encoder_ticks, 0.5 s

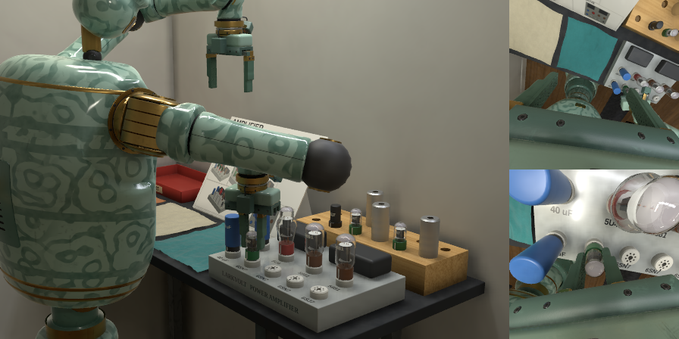R joints 81 55 -92 137 105 -105 91, 328 -198 106, 1 0 -100, 43 -90 1, 26. L joints 135 15 -99 85 164 -116 116, 442 35 414, 1 0 -100, 14 -99 0, 110. Torso joints 319. Base. Camera -569 -1339 624, 60 76 -24, 78 -62 0
2973,2669,1006,3607,3247,849,3083,26,3588,2216,922,3016,3916,732,3364,110,319,0,0,2048

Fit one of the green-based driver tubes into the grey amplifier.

2947,2670,1003,3596,3215,865,3066,19,3587,2213,922,3010,3917,729,3362,110,318,0,0,2048
